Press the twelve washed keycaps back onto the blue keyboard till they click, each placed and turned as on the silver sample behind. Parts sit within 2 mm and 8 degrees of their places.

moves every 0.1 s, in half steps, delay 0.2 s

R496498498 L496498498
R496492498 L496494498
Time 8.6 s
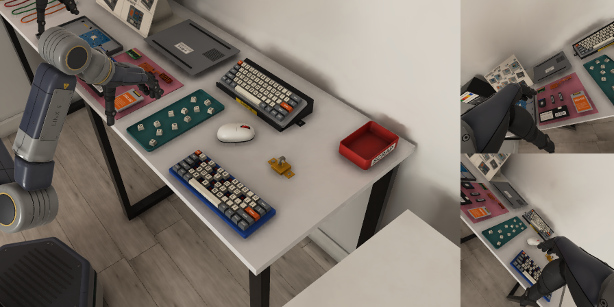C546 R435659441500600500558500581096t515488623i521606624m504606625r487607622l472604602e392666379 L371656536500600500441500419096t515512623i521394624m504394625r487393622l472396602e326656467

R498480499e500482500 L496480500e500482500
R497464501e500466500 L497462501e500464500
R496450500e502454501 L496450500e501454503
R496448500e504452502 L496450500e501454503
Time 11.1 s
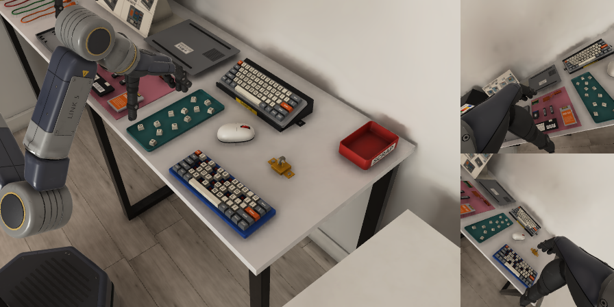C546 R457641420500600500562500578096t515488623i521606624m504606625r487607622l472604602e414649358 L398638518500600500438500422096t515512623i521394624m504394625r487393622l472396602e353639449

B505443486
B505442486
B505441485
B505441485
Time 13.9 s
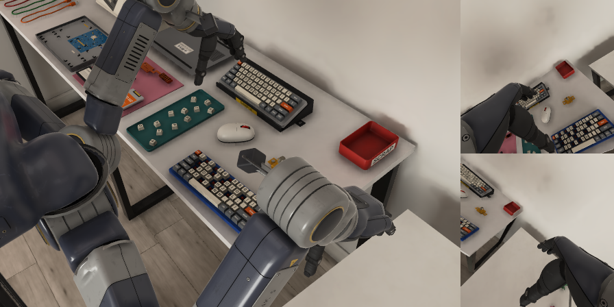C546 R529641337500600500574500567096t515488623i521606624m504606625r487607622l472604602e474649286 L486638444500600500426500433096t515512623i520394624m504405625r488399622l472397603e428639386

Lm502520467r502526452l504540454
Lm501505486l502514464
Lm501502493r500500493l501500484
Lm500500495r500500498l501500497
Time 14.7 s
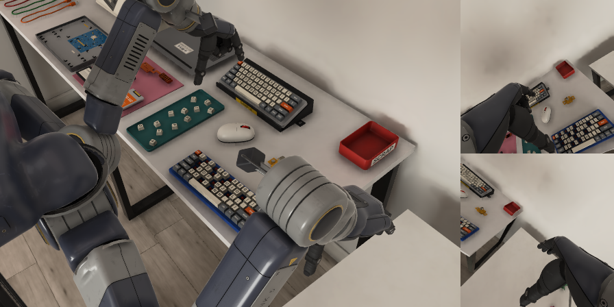C546 R529641337500600500574500567096t515488623i521606624m504606625r487607622l472604602e474649286 L486638444500600500426500433072t515512623i515395624m506456574r490460567l479461563e428639386

L510472537506494485500e517514536
L513466547509492484500e520516545
L514462554510490482500e521520557
L515458561513490480500e522520566
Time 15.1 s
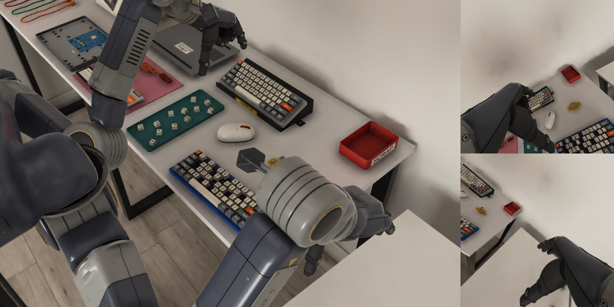C546 R529641337500600500574500567096t515488623i521606624m504606625r487607622l472604602e474649286 L489633451508600504429509430072t515512623i515395624m506456574r490460566l478461561e432642394

L516456564516492478500e520526576
L514458565515492480500e517528588
L513464566517494481500e511528596
L512472568518494484500e502530601
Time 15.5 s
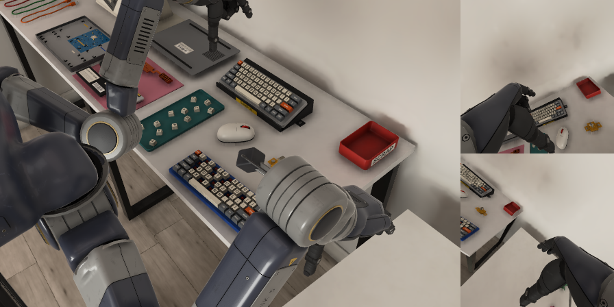C546 R529641337500600500574500567096t515488623i521606624m504606625r487607622l472604602e474649286 L494624464521596516436526427072t515512623i515395624m506456574r490460566l478461560e436647410

L512482568516496487500e494530604
L511496566515498491500e486530609
L509512565513498495500e474532611
L505530565509500499500e464530609
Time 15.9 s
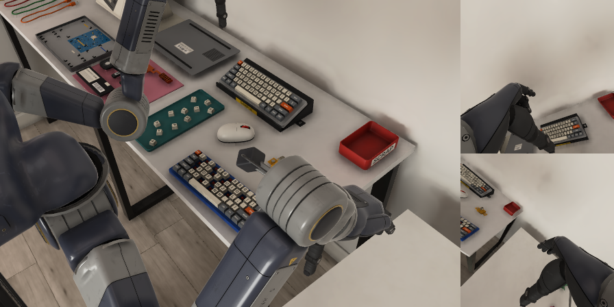C546 R528641337500600500574500567096t515488623i521606624m504606625r487607622l472604602e474649286 L497619480530591529442541429072t515512623i515395624m506456574r490460566l478461560e435653433

L500548565505500504500e453530604
L495566567501500507500e445530598
L487582566498500510500e437528590
L479596565493498512500e432526582
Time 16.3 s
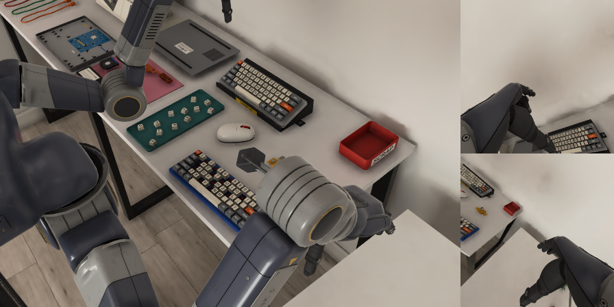C546 R529641337500600500574500567096t515488623i521606624m504606625r487607622l472604602e474649286 L499627494528589535442545432072t515512623i515395624m506456574r490460566l478461560e425659456

L471604562487498514500e430524572
L462612558483496514500e427522562
L454612552481494514500e427520553
L448610545479494513500e429518543
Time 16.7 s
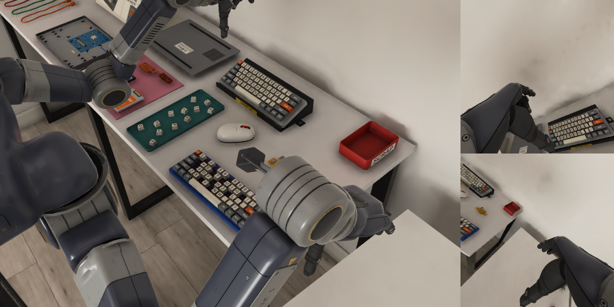C546 R528641337500600500574500567096t515488623i521606624m504606625r487607622l472604602e474649286 L494649508518594529439534428072t515512623i515395624m506456574r490460566l478461560e410665472

L445606537479492513500e433516534
L444596528480492511500e440512529
L447584523481492509500e447510521
L452574516482492507500e456508516
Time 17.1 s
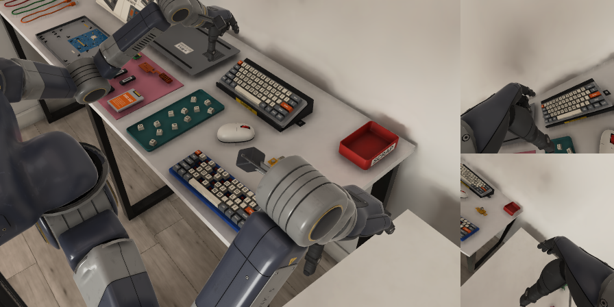C546 R528641337500600500574500567096t515488623i521606624m504606625r487607622l472604602e474649286 L483674516507599515441517421072t515512623i515395624m506456574r490460566l478461560e395669480

L458560510484494506500e465506511
L466544507489494506500e473504508
L476528505492496503500e482502505
L487514501495498502500
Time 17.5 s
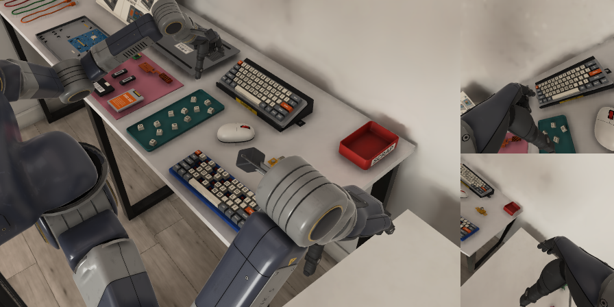C546 R528641337500600500574500567096t515488623i521606624m504606625r487607622l472604602e474649286 L473689519501600503445503417072t515512623i515395624m506456574r490460566l478461560e386671483

L493504501
hold
hold
hold
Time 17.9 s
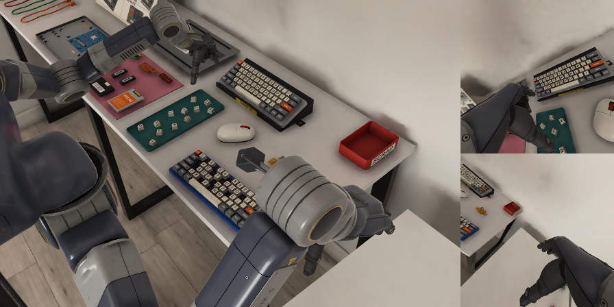C546 R528641337500600500574500567096t515488623i521606624m504606625r487607622l472604602e474649286 L471692520500600500446500416072t515512623i515395624m506456574r490460566l478461560e385671483

hold
L496498500
L496496500
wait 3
L496504500t500495502i500511502
L496510500t500488501i500517499
L496518500t500489501i500516497
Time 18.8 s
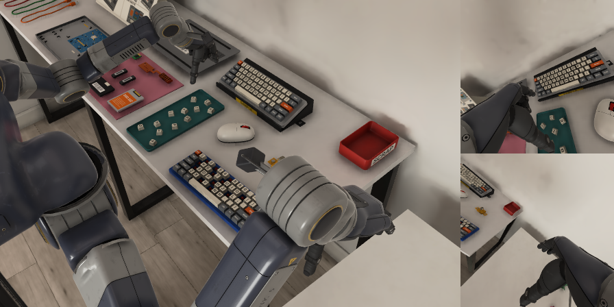C546 R529641337500600500574500567096t515488623i521606624m504606625r487607622l472604602e474649286 L471692520500600500446500416071t515512623i515395624m506456574r490460566l478461560e385671483

L496524500t500489499i500512489
L496528500t500491495i501512484
L496530500t500488488i501511487
L496530500t500488484i501510493
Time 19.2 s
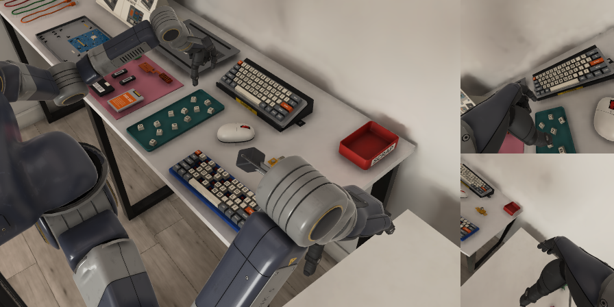C546 R528641337500600500574500567096t515488623i521606624m504606625r487607622l472604602e474649286 L470696520500600500446500416047t515499624i515416618m506456574r490460566l478461560e384673481

L496530500t501489486i501509498
L495528502t501488492i500506499
L495528502t501490497i501505499
L496528500t501492500i500501500
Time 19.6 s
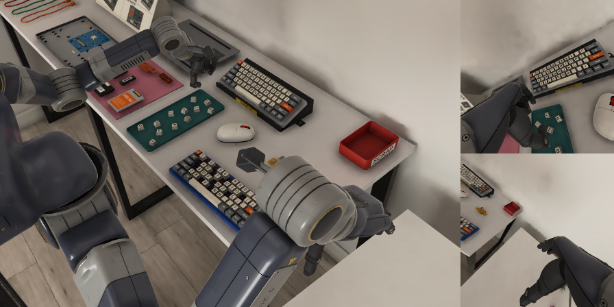C546 R528641337500600500574500567096t515488623i521606624m504606625r487607622l472604602e474649286 L470703520500600500446500416026t516484608i517429608m506456574r490460566l478461560e382676479

L496528500t500499499i501504499m500500499r500500499l500499498
L496528500t500503500i500503500m500500501l500499499e491506496
L496528500t500499500m500500501
L496528500501500498500m500500501
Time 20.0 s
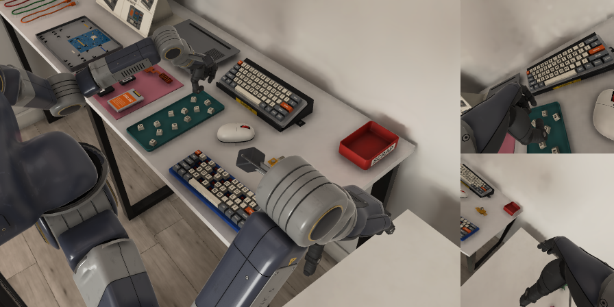C546 R529641337500600500574500567096t515488623i521606624m504606625r487607622l472604602e474649286 L470710520500600500446500416016t517476606i518433607m506456574r490460566l478461559e381678478

L496530500t500496500r500500501
L496530500i500502499
L496528500t500494498i501507498m500500497r500500498l501500498
L496528500t500499500i500501500m500500499r501500500l501500500
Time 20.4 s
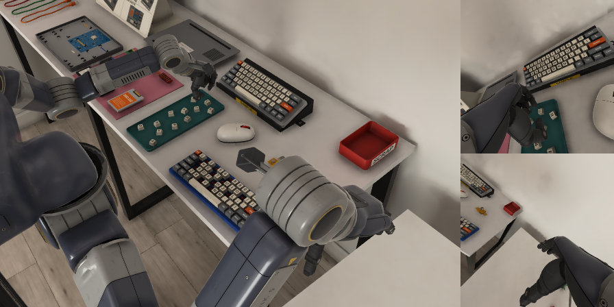C546 R528641337500600500574500567096t515488623i521606624m504606625r487607622l472604602e474649286 L469716520500600500446500416013t517474606i517434607m506457575r490460566l478461559e380681476

L496528500t501496499i501503499m500500498r500500498l501500499
L496524500t500501501i499496501m500500502r500500501l500500501
L496520500
L496516500
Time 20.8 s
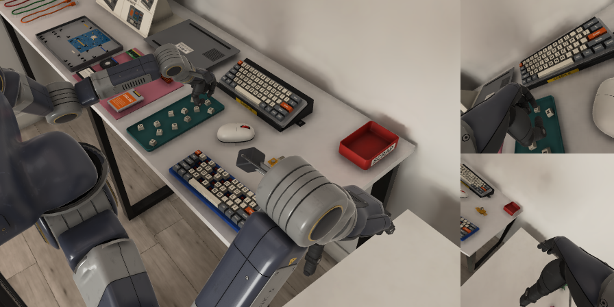C546 R529641337500600500574500567096t515488623i521606624m504606625r487607622l472604602e474649286 L469722520500600500446500416008t517470606i518438606m506457573r490460565l479461559e379682474

L497510501
hold
hold
hold
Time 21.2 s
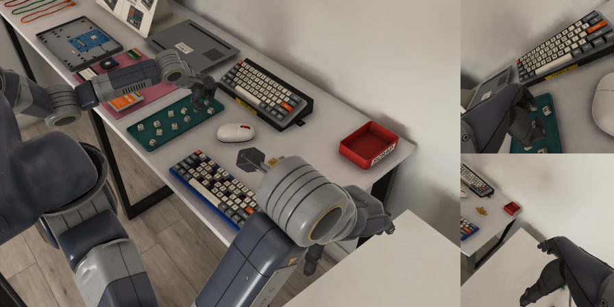C546 R528641337500600500574500567096t515488623i521606624m504606625r487607622l472604602e474649286 L469726520500600500446500416011t517471606i517434607m506457574r490460566l478461559e379683474

L511512496500498500500
L522524494500496500500
L517526496
L505518498t500496500i500504500
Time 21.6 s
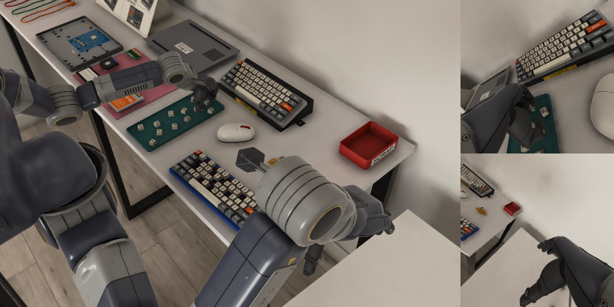C546 R528641337500600500574500567096t515488623i521606624m504606625r487607622l472604602e474649286 L471728520500600500447500415011t517471606i517434607m506457574r490460566l478461559e382683473

Lt500495500
Li500505500
Li500505500
L497500501
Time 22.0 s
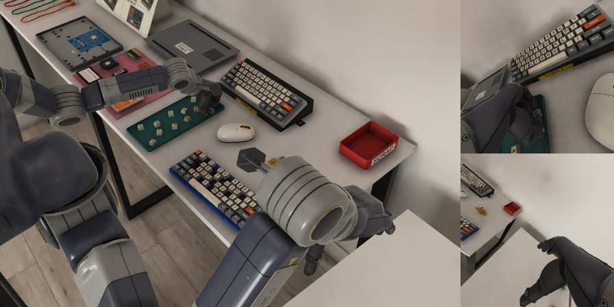C546 R528641337500600500574500567096t515488623i521606624m504606625r487607622l472604602e474649286 L472731519500600500448500415005t517467606i518438608m506457574r490460566l478461559e382683473

Lt500499500i500505500
Lt500498500i500505500
Lt500500499i500502499m500500499
Lt501497497i501503497m500500497r500500498l501500498
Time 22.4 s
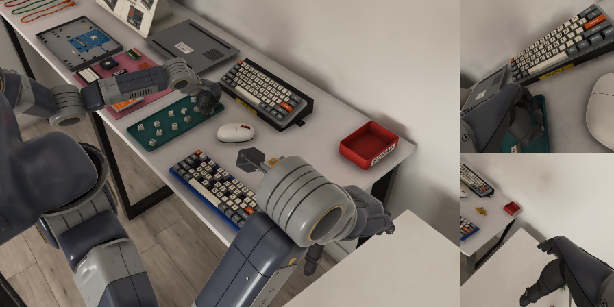C546 R529641337500600500574500567096t515488623i521606624m504606625r487607622l472604602e474649286 L472731520500600500448500415003t517467607i518442608m506457574r490460566l478461559e382683473

Lt501495496i501505496r500500497
Lm500500497l501500497
Lt500494497i501507497m500500497r500500497
Lm500500497r500500497l500500498
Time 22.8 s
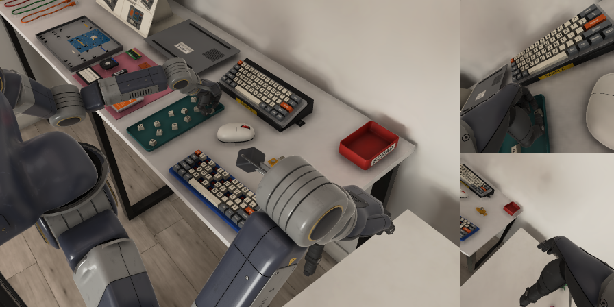C546 R529641337500600500574500567096t515488623i521606624m504606625r487607622l472604602e474649286 L472731520500600500448500415002t518467606i518442608m506457571r490460563l479461557e382683473

Lm500500497l500500498
L498496499m500500497r500500497l500500498
L498486499
L498472499m500500497r500499497l500499498
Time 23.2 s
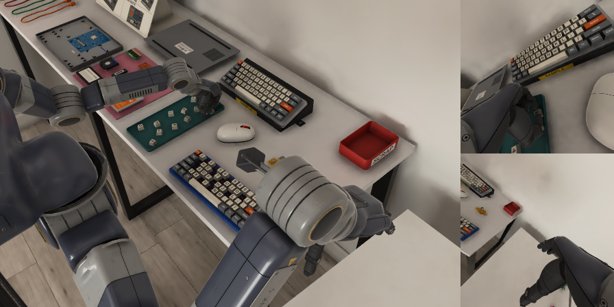C546 R529641337500600500574500567096t515488623i521606624m504606625r487607622l472604602e474649286 L472731520500600500448500415002t518467606i518442608m506457568r490460560l479460555e382683473

L498466490500508500500e492494509
L497466472500520500500e483498508
L499466441500544500500m500499498r500499498l500499498e471506503
L501464411500568500500
